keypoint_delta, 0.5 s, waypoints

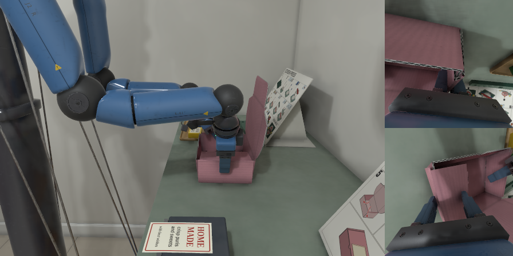R 89 332 728, 4 89 46, 6 -46 88, 60. L 111 363 944, 55 84 -2, 7 -3 100, 13. Base. Camera 401, 0 31 95, 100 1 0

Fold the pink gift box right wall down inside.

R490515542523494418521556403 L501501498498500496499501509 B500500500
